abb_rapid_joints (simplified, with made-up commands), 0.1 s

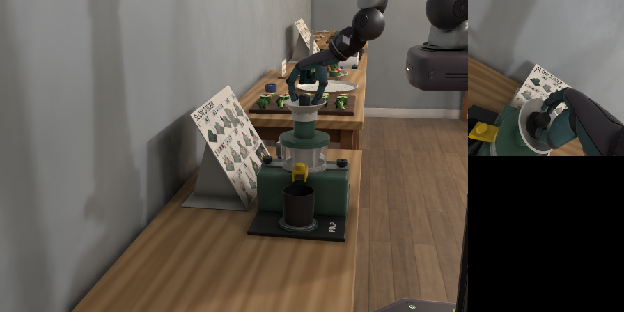R joints -26 29 16 136 68 -46 -25, 409 161 307, 18 -4 -98, 96 -19 18, 37, tips 15 21 124, 24 72 126, 6 73 125, -10 40 62, -21 39 58. Torso joints 841. Base. Camera 246 1559 603, 23 -92 -30, -97 -24 -3
MoveAbsJ [-26.3,28.9,16.1,135.6,67.8,-45.9,-24.9], v10, fine, tool0;
g_MoveTo 36.6;
Set_thumb [15.0,20.9,124.3];
Set_index [23.9,72.4,125.6];
Set_middle [6.1,72.6,125.2];
Set_ring [-9.8,40.5,61.5];
Set_little [-21.3,39.1,57.6];
Set_torso [841.0];
Set_base [0.0,0.0,0.0];

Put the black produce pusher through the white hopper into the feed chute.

MoveAbsJ [-25.9,19.3,16.6,135.8,78.1,-41.6,-36.6], v400, fine, tool0;
g_MoveTo 36.0;
Set_thumb [15.0,20.7,124.3];
Set_index [23.9,72.8,125.6];
Set_middle [6.0,73.2,125.3];
Set_ring [-9.8,40.4,63.1];
Set_little [-20.9,39.0,58.3];
Set_base [0.0,0.1,0.0];
